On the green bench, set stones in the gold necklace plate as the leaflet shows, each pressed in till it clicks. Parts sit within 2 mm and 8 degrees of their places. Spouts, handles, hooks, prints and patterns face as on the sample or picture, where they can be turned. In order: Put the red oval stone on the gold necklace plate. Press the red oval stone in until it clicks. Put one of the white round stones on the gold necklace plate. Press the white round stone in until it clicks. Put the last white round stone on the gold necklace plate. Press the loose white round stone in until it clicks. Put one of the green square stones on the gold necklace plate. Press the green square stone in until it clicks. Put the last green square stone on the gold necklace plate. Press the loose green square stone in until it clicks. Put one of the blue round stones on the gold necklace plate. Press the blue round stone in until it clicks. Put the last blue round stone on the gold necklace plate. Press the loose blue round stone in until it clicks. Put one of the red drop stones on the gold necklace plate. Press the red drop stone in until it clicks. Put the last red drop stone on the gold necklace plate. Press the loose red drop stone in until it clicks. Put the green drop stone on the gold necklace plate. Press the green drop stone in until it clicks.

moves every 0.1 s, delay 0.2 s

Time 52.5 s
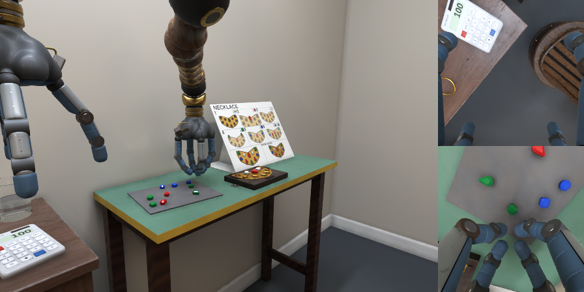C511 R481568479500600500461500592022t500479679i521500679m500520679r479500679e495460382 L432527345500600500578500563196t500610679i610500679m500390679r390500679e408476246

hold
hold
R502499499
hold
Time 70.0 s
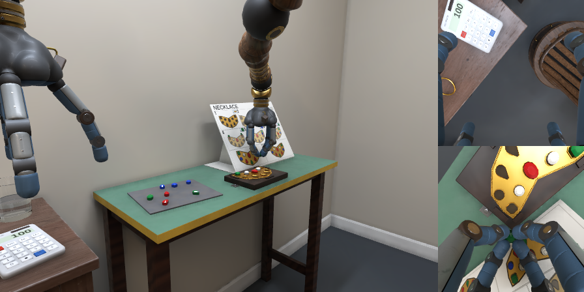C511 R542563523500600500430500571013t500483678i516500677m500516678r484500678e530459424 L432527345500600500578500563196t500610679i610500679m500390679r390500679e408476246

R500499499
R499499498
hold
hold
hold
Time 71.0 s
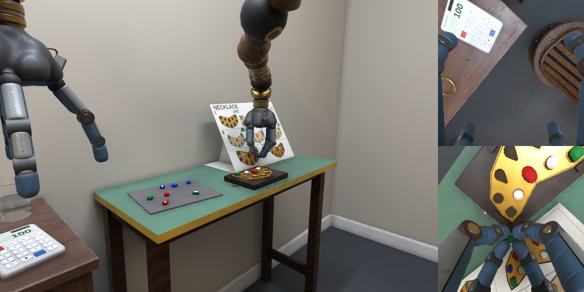C511 R542564521500600500430500571013t500483678i516500677m500516678r484500678e528460422 L432527345500600500578500563196t500610679i610500679m500390679r390500679e408476246

R500513491
R501510496
R501507498
R501504499
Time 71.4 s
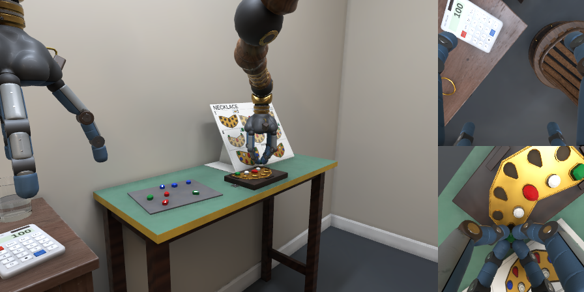C511 R542569515500600501430500571013t500483678i516500677m500516678r484500678e525464417 L432527345500600500578500563196t500610679i610500679m500390679r390500679e408476246

R501503499
R501502499
R501501499
hold
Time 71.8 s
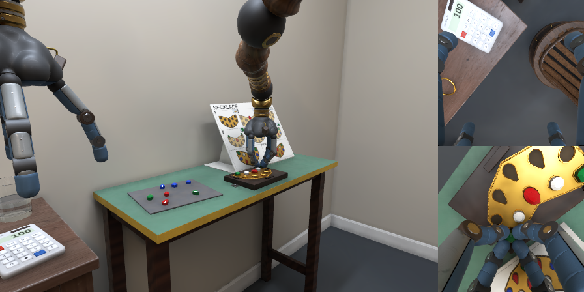C511 R542572515500600500430500571013t500483678i516500677m500516678r484500678e527465418 L432527345500600500578500563196t500610679i610500679m500390679r390500679e408476246

hold
Rt500501499i497500499m500497498r503500498
Rt500501500i499500500m500499500r501500500
Rt500499500i501500500m500501500r499500500
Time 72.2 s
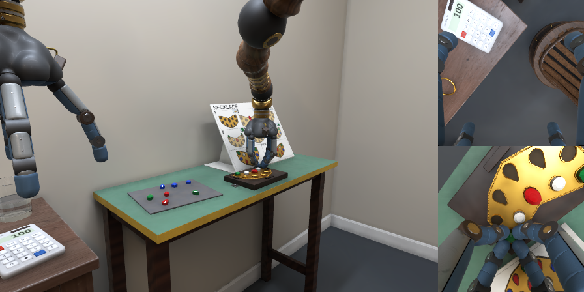C511 R542573515500600500430500571013t500483678i516500677m500516678r484500678e527465418 L432527345500600500578500563196t500610679i610500679m500390679r390500679e408476246

Rt500499500m500502500r499500500
Rt500498500i502500500m500502500r498500500
hold
Ri501500500
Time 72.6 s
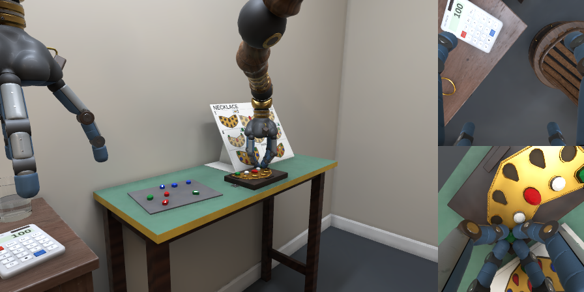C511 R542573515500600500430500571016t500482678i518500678m500517678r483500678e527465418 L432527345500600500578500563196t500610679i610500679m500390679r390500679e408476246

R501495499t500499500i501500500m500502500r498500500
R501491499t500498500i502500500
R500493499i502500501m500502501r498500501
R501497499
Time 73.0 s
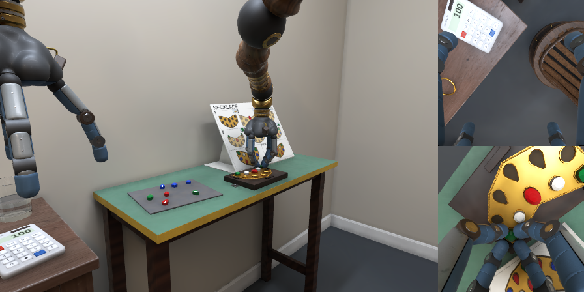C511 R542571515500600500430500571019t500480678i519500678m500519678r481500678e527465417 L432527345500600500578500563196t500610679i610500679m500390679r390500679e408476246

hold
Rr499500500
Rt500500501
hold
R500498499t500504500i495500500m500495500r505500500
R500497499t500505500r505500500
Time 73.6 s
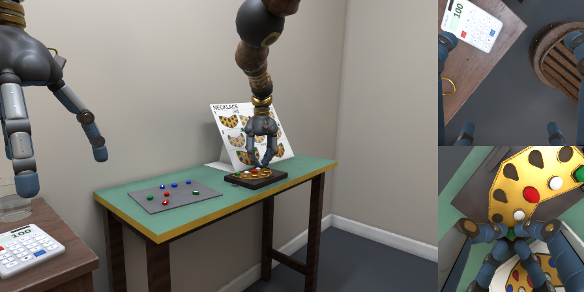C511 R542570515500600500430500571022t500479679i521500679m500521679r479500679e526464417 L432527345500600500578500563196t500610679i610500679m500390679r390500679e408476246

R501496499t500505500i495500500m500494500r505500500
R501496499t500505500i494500500m500494500r505500500
Rt500505500i494500500m500494500r505500500
Rt500505500i494500500m500494500r505500500
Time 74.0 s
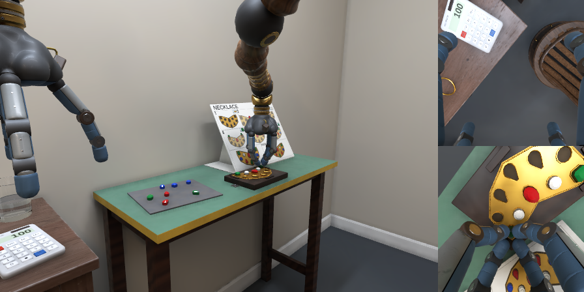C511 R542569515500600501430500571012t500484679i516500679m500516679r484500679e525464417 L432527345500600500578500563196t500610679i610500679m500390679r390500679e408476246

R501500499t500505500i494500499m500493499r506500500
R501501499t500506500i493500499r506500500
R501502499t500505499i495500498m500496498r505500499
R501503499t500507496i490500495m500490495r509500495
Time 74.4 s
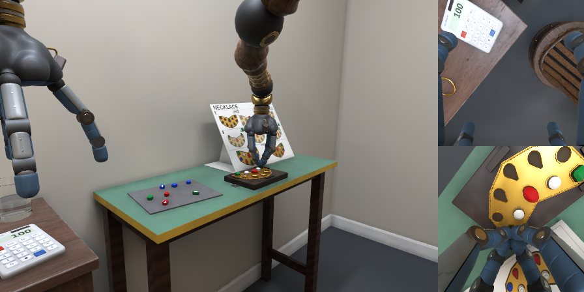C511 R542569515500600500430500571003t500488680i512500681m500511681r487500681e525464417 L432527345500600500578500563196t500610679i610500679m500390679r390500679e408476246

R501505499t500507496i489500495r509500495
R501508499m500489496
R501512499t500509496i487500494m500485495r512500494
R501516499i487500493
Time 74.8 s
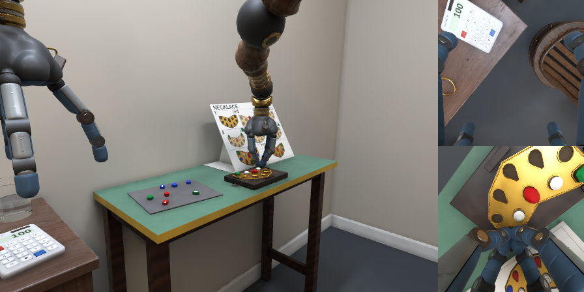C511 R542571515500600500430500571002t500490680i511500681m500511681r489500681e526464417 L432527345500600500578500563196t500610679i610500679m500390679r390500679e408476246

R501518498
R502518498
hold
hold
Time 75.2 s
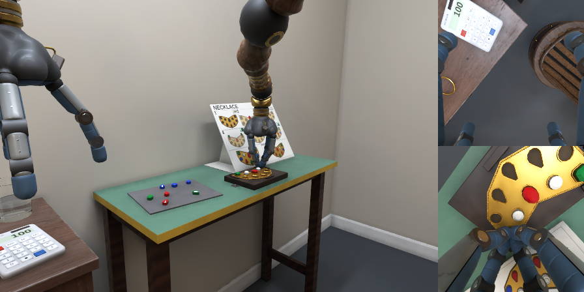C511 R541571515500600501430499571000t500489681i511499681m500508682r488499681e528465418 L432527345500600500578500563196t500610679i610500679m500390679r390500679e408476246

hold
R502511498t500505498i493501497m500494497r506501497e502500502
R502503498t500501500i499500500m500499500r501500500
R502496498t500499500i501500500m500501499r499500500
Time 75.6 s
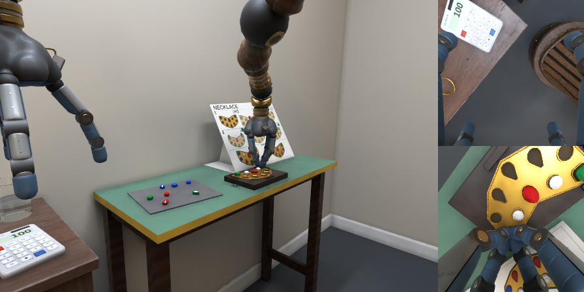C511 R541571515500600501430500571000t500489681i511498681m500508682r489499681e528465419 L432527345500600500578500563196t500610679i610500679m500390679r390500679e407476247

R501491497t500498499i501500499m500502498r499500499
R497487495t500498499i502500499m500503498r498500499
R490487492t500495498i505501498m500507498r495501498
R476491487t500492498i508501498m500511498r492501498
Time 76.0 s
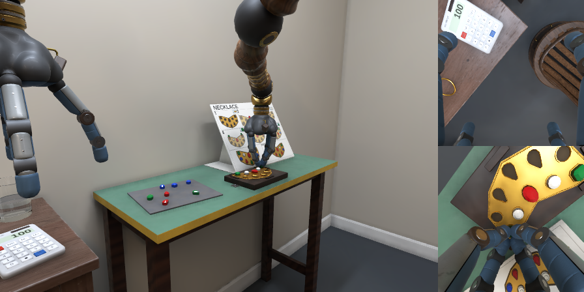C511 R541569515500600500430500571005t500486681i513498682m500511681r486499681e525464417 L432527346500600500578500563196t500610679i610500679m500390679r390500679e407477246

R464496482t500494499m500509499r493501499e480498486
R456500479r496500500
R453501479i502501500m500502500
R453502480
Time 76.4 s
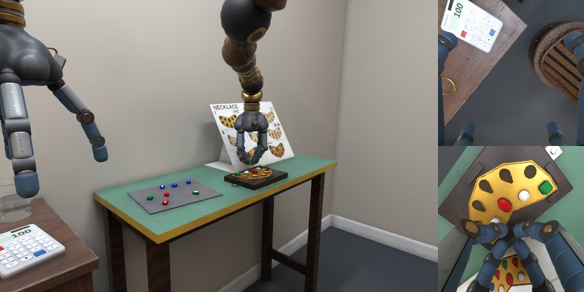C511 R529566508500600501430500571021t500479679i520499679m500520679r480500679e517463411 L432527345500600500577500563196t500610679i610500679m500390679r390500679e408476246

R452501481e484496486
R451501482t500501499
R450501483
R451502483
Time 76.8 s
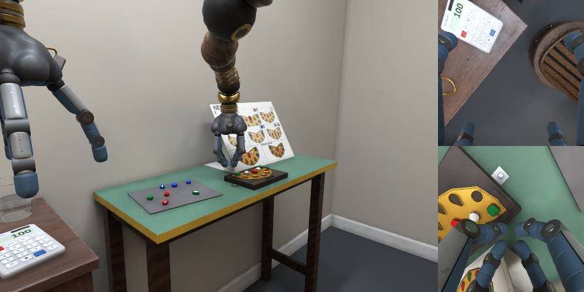C511 R508567500501600501430500571022t500479680i521500679m500521679r479500679e508463401 L432527345500600500578500563196t500610679i610500679m500390679r390500679e407476246

R452501485e493494497
R457501487e494492500
R463500488
R474500491
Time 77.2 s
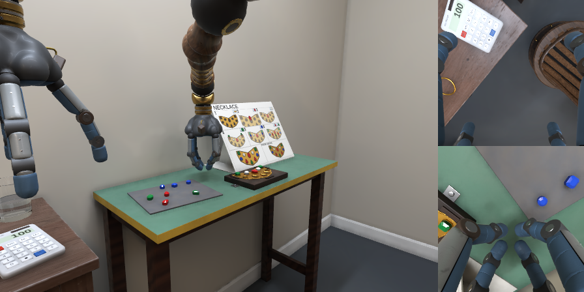C511 R486568493501600500430500571021t500480679i521500679m500521679r479500679e503461396 L432527345500600500578500563196t500610679i610500679m500390679r390500679e408476246

R484499495
R493500497i499500500
hold
hold
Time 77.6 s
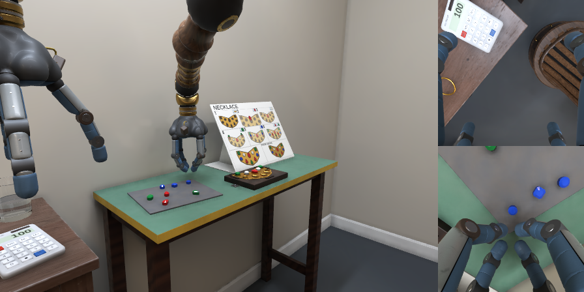C511 R476568490501600500430500571021t500480679i521500679m500521679r479500679e501460395 L432527345500600500578500563196t500610679i610500679m500390679r390500679e407477246

R502499500500500501500
hold
R502499498
R502502493
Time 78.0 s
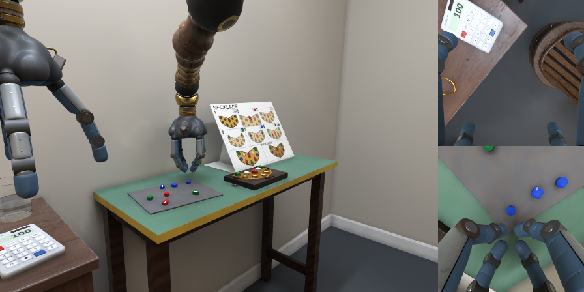C511 R475568489500600500430500571021t500480679i520500679m500521679r479500679e501460395 L432527345500600500578500563196t500610679i610500679m500390679r390500679e408477246

R501506488
R501510484
R501513483
R501515488
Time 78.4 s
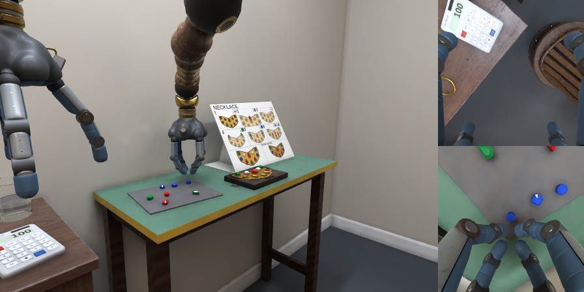C511 R475570486500600500430500571021t500480679i520500679m500521679r479500679e500461392 L432527345500600500578500563196t500610679i610500679m500390679r390500679e408477246

R501514494
R501511498
R502507500
hold
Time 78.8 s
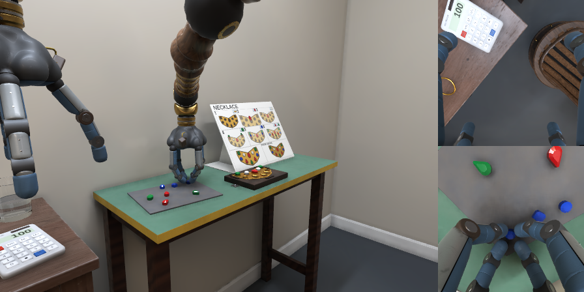C511 R475576482500600500430500571021t500480679i520500679m500521679r479500679e501465388 L432527345500600500578500563196t500610679i610500679m500390679r390500679e407477246

Ri501500500r500501500
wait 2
Rt500504500i496500500m500495500r505501500
Rt500503499i496500498m500496498r505500498
Rt500504498i493500497m500494497r507500497
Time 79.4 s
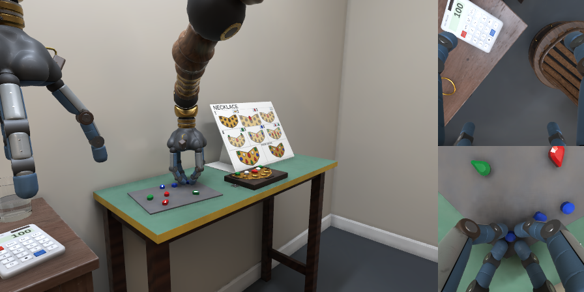C511 R475577482500600500430500571021t500480679i521500679m500521679r479500679e502465389 L432527345500600500578500563196t500610679i610500679m500390679r390500679e407477246

Rt500504498i494500497m500495497r506500497
Rt500503499
hold
hold
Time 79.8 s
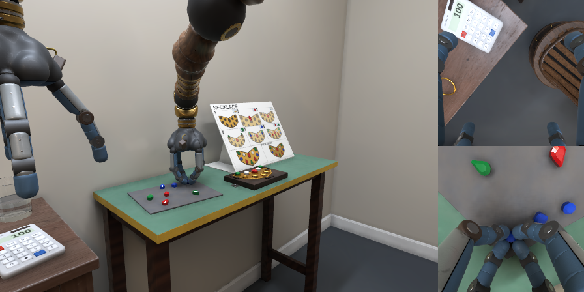C511 R475578482500600500430500571013t500483678i516500677m500516677r484500678e502465389 L432527345500600500578500563196t500610679i610500679m500390679r390500679e407477246

hold
hold
R502496499
R503491500500499500500
R506485500500494500500e495493500
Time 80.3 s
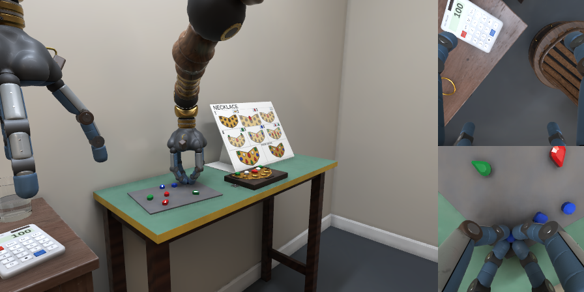C511 R475577482500600500430500571013t500484678i516500677m500516677r484500678e502465389 L432527345500600500578500563196t500610679i610500679m500390679r390500679e408477246

R510481501500488500500
R519479502500481500500
R529479504500475500500m500497499
R540483506499471500500
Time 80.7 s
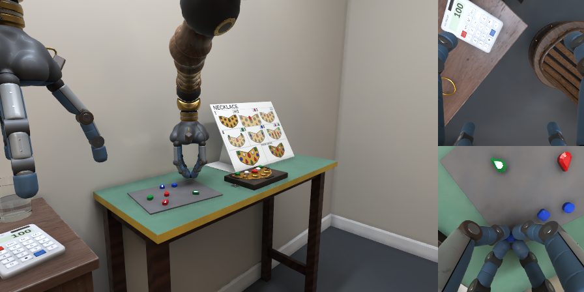C511 R478571482500600501421500561013t500484678i516500677m500516677r484500678e499463387 L432527345500600500578500563196t500610679i610500679m500390679r390500679e408476246

R547489508499469500500e509509504
R552494509500468500500e512511506
R551495508500469499500e515514507
R547497507500472499500e516514508
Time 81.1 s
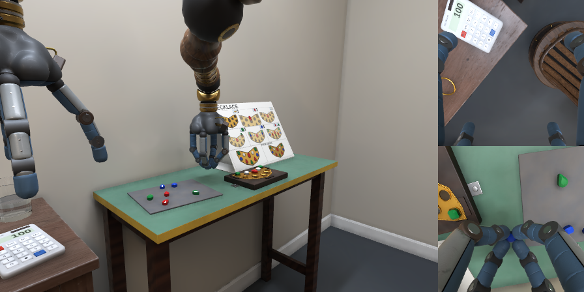C511 R495564486499600500402499522013t500484678i516500677m500516677r484500678e501467384 L432527345500600500578500563196t500610679i610500679m500390679r390500679e408476246

R541497506500476500500e515512509
R530498504500483500500e512508508
R519499503500489499500
R509500501
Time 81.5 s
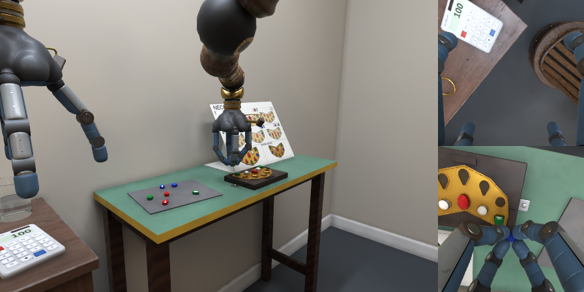C511 R513563489499600500401500485013t500484678i516500677m500516677r484500678e506473386 L432527345500600500578500563196t500610679i610500679m500390679r390500679e408477246

R503499500500499500500
hold
Rr504501498
R502500499
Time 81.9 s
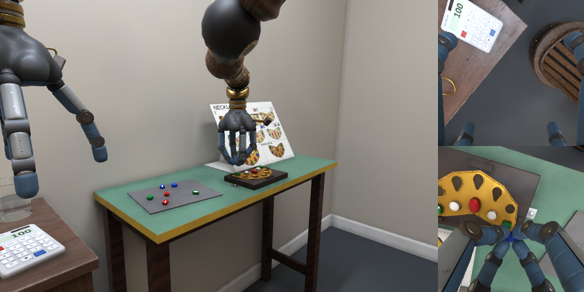C511 R517563490500600500403500475013t500484678i516500677m500516677r484500678e509474387 L432527345500600500578500563196t500610679i610500679m500390679r390500679e408476246

R505502497
R509504495
R514508493r504500498
R516511492
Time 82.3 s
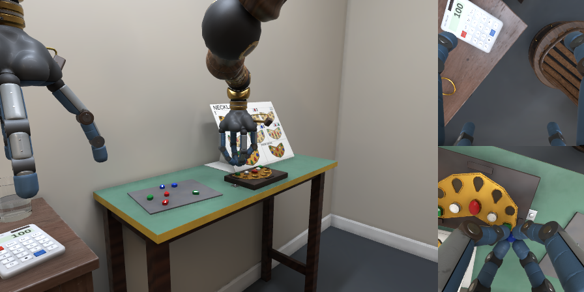C511 R519564489500600500403500475013t500484678i516500677m500516677r484500678e509474387 L432527345500600500578500563196t500610679i610500679m500390679r390500679e408476246

R513514493m500496498
R508513496
R504511499e503501504
R502507500e501499505
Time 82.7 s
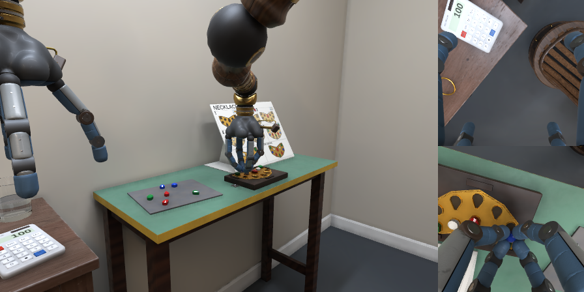C511 R524569486500600500403500475013t500484678i516500677m500516677r484500678e511478384 L432527345500600500578500563196t500610679i610500679m500390679r390500679e408476246

R501504499
R501503499
R501502500
R501501500
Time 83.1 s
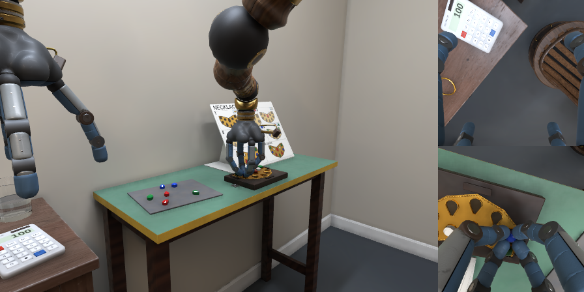C511 R524572486500600500403500475013t500484678i516500677m500516677r484500678e512479385 L432527345500600500578500563196t500610679i610500679m500390679r390500679e408477246

hold
hold
hold
hold
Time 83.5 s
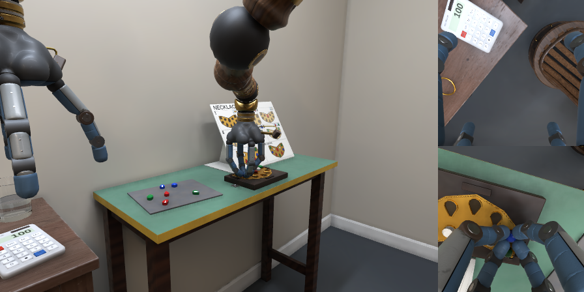C511 R524573486500600500403500475013t500484678i516500677m500516677r484500678e512479385 L432527345500600500578500563196t500610679i610500679m500390679r390500679e408477246

hold
R502500500
hold
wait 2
Rt500501499i498500499m500498499r502500499
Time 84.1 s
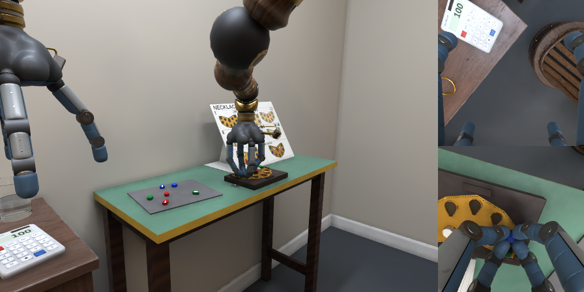C511 R524573486500600500403500475013t500484678i516500677m500516677r484500678e513479385 L432527345500600500578500563196t500610679i610500679m500390679r390500679e408477246

Rt500501500i499500500m500499500r501500500
Rt500499500i501500500m500501500r499500500
Rt500498500i502500500m500502500r498500500
hold
hold
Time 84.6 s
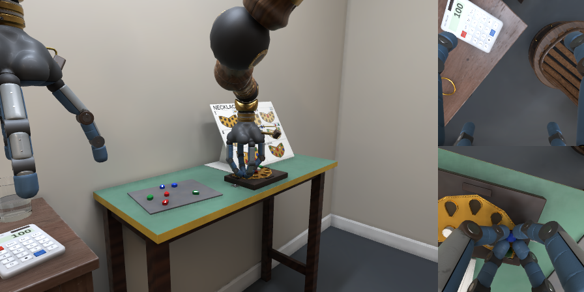C511 R524573486500600500403500475014t500483678i517500678m500517678r483500678e512479385 L432527345500600500578500563196t500610679i610500679m500390679r390500679e408477246

R501497500t500498500i501500500m500502500r498500500
R501492500t500498501i502500501m500502501r498500501
R501492500t500498501i502500501m500502501r498500501
R501496499i502500501m500502501r498500501
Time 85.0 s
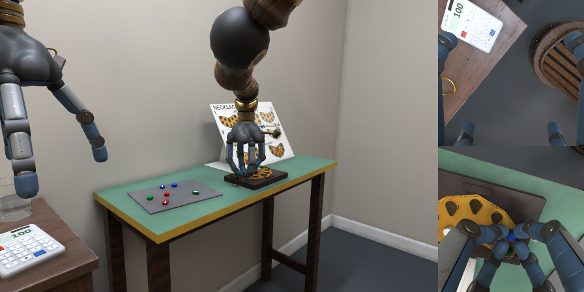C511 R524572486500600500403500475018t500481678i519500678m500519678r481500678e512479385 L432527345500600500578500563196t500610679i610500679m500390679r390500679e408477246

R501499499
hold
hold
R501498499t500505500i495500500m500495500r505500500
R501496499
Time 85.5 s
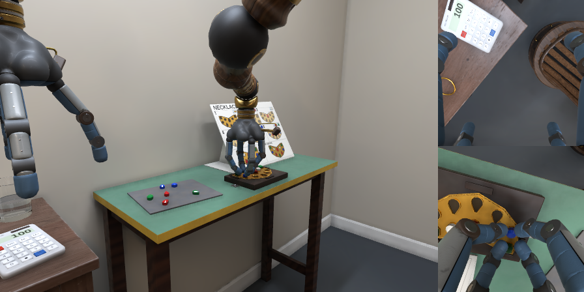C511 R524571486500600500403500475022t500479679i520500679m500521679r479500679e512479385 L432527345500600500578500563196t500610679i610500679m500390679r390500679e408477246

R501496500t500505500i495500500m500495500r506500500
Rt500505500i495500500m500495500r506500500
Rt500505500i495500500m500495500r506500500
Rt500505500i494500500m500495500r506500499
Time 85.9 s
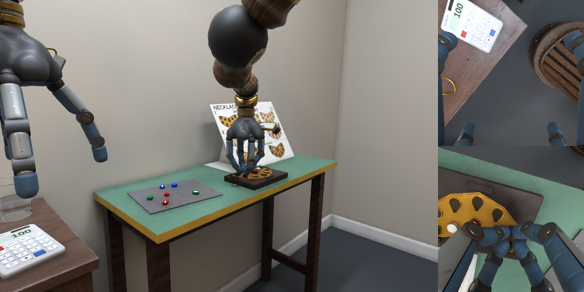C511 R524569486500600500403500475012t500485679i516500679m500516679r484500679e512479384 L432527345500600500578500563196t500610679i610500679m500390679r390500679e408477246

Rt500505500i494500500m500494500r507500499
R501501499t500506499i493500499m500494499
R501503499t500503498i495500497m500496497r505500497
R501505499t500507496i491500495m500491495r509500495
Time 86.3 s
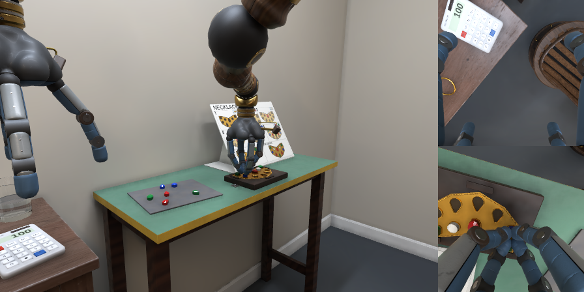C511 R524569486500600500403500475004t500489680i512500681m500512681r488500681e512479384 L432527345500600500578500563196t500610679i610500679m500390679r390500679e408477246

R502508500i491500495r510500495
R501510500t500509496i488500494m500488495r512500494
R501513500
R501516500r512499494e504501505
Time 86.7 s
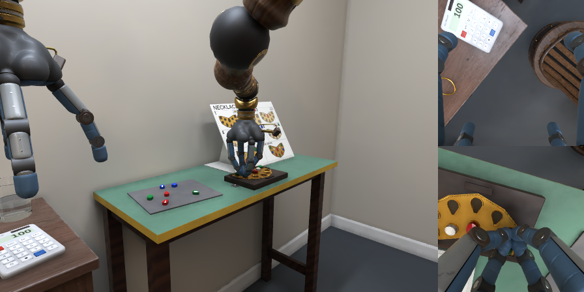C511 R524571486500600500403500475002t500490680i511501680m500512680r489501680e512479385 L432527345500600500578500563196t500610679i610500679m500390679r390500679e408476246

R501517500e503501504
Rm500489494
hold
hold
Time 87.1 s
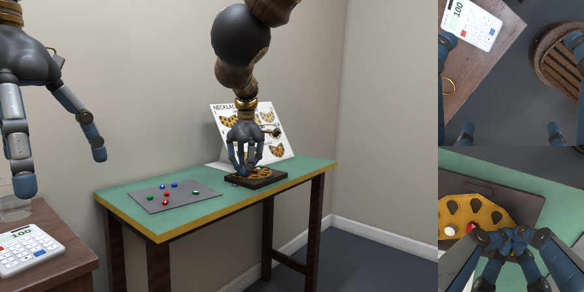C511 R524572486500600501403500476001t500490680i511501680m500511680r489501680e513479386 L432527345500600500578500563196t500610679i610500679m500390679r390500679e408476246

R502509499t500506497i491500496m500491496r509499496
R502502499t500502499i497500499m500497499r503500499
R501495499t500499500i501500500m500501500r499500500
R500490499t500499500
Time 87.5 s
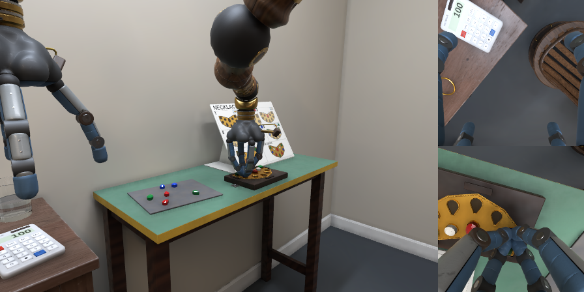C511 R524571486500600500403500476002t500490680i511501680m500512681r489501681e512479386 L432528345500600500578500563196t500610679i610500679m500390679r390500679e407477247

R495487498t500497499i503500499m500503499r497500499
R487488497500501500500t500492498i507500498m500507498r493500498e492491499
R472492495500503500500t500491499i508500498m500508498r492499498e488489498
R458496494500505500500m500506499e486488497
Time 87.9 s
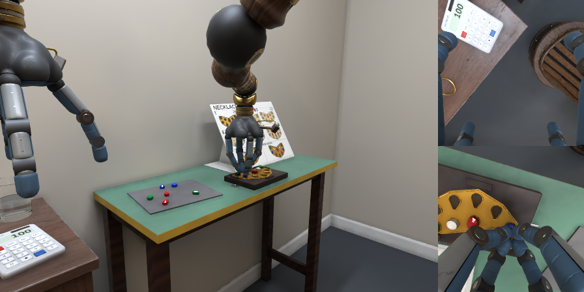C511 R522568486500600500403500476008t500487680i514500680m500514680r487501680e511478384 L432527346500600500577500563196t500610679i610500679m500390679r390500679e407477246

R450499494500507500500i503500500e486488497
R448500493500509500500e487487498
R447501493500510500500e488486500
R448501493500510500500e490486503
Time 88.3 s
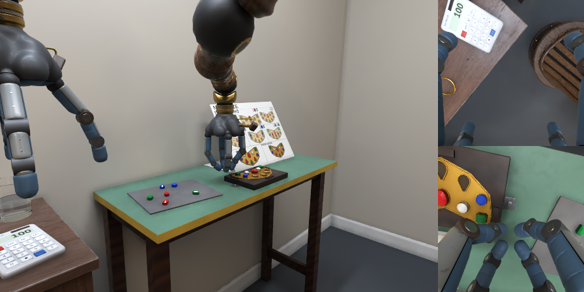C511 R504566483500600500401500484022t500479679i521501679m500521679r479500679e505474382 L432527345500600500578500563196t500610679i610500679m500390679r390500679e407477246

R447501493500511501500e492486506
R447501493500511501500e493485509
R447501494501510501500e494485512
R448501493501509501500e496486516
